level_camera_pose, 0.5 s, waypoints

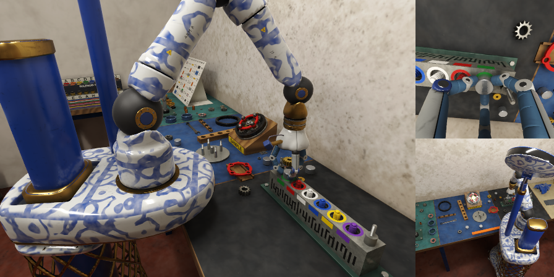R 231 411 638, 0 100 -1, 5 1 100, 25, tips 0 -22 144, 18 9 143, -17 10 143. Base. Camera 509, -2 41 91, 100 4 0
R558603410500600499505501600025t500500500i500500500m500500500 B500500500

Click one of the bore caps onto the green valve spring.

R558602410500600499505501600012t500509497i487493496m512493496
